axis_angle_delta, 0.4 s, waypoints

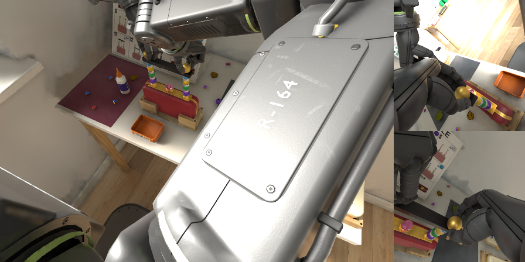R 528 -34 258, 0 0 -100, 98 -21 0, 19, tips 13 24 104, 20 56 105, 5 55 105, -8 34 54, -18 33 49. L 528 88 257, 0 0 -100, 41 91 -1, 18, tips 13 -24 104, 20 -54 104, 6 -56 104, -8 -34 54, -18 -33 49. Base. Camera 149 -220 644, 47 17 -87, 41 -91 4

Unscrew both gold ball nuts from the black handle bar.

right position: 0.0 0.0 -0.4; rotation: 0.06 0.01 1.00 1.1; gripper: 0.3; thumb: 0.2 1.3 -0.3; index: -0.1 -0.7 -0.2; middle: 0.0 -0.5 -0.2; ring: 0.0 0.0 -0.3; little: 0.0 0.0 -0.1
left position: 0.0 0.0 -0.2; rotation: 0.43 0.04 0.90 1.3; gripper: 0.3; thumb: 0.2 -2.1 -0.7; index: -0.2 0.8 -0.2; middle: -0.1 0.9 -0.3; ring: 0.0 0.0 -0.3; little: 0.1 0.0 -0.3
base: 0.0 0.0 0.0
